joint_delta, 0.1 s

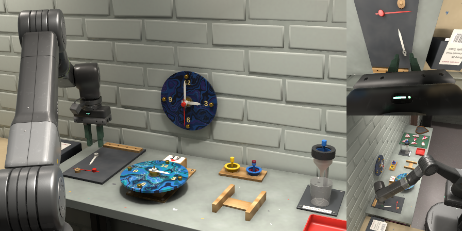R joints -32 62 52 0 66 23, 662 300 55, 0 0 -100, -16 99 0, 28. Torso joints 482. Base. Camera -513 -598 649, 84 44 -33, 45 -89 -4

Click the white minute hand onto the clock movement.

R500507497503497491500
